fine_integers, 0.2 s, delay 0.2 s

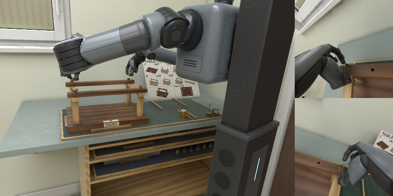R 549 66 209, 8 27 -96, 92 -39 -4, 14, tips 17 25 108, 26 68 109, 6 44 75, -13 40 66. L 624 360 195, 4 -2 -100, -96 -29 -3, 9, tips 23 -29 107, 25 -63 108, 6 -45 64, -14 -43 57. Base. Camera -419 670 432, 76 -58 -29, -60 -80 4
54929,6578,20915,-24576,-16133,-3202,1387,1728,2548,10771,2584,6756,10917,560,4413,7490,-1312,4039,6643,62398,36017,19454,-25188,18616,-613,850,2250,-2905,10705,2544,-6301,10802,560,-4510,6359,-1357,-4299,5666,0,0,0

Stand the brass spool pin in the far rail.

54881,6638,20992,-24497,-16233,-3187,1388,1655,2540,10810,2613,6808,10920,560,4415,7502,-1335,4056,6591,62340,36148,20892,-25298,18498,-616,1256,1840,-2604,10750,2564,-6711,10909,560,-4339,7168,-1353,-4168,6213,0,0,0
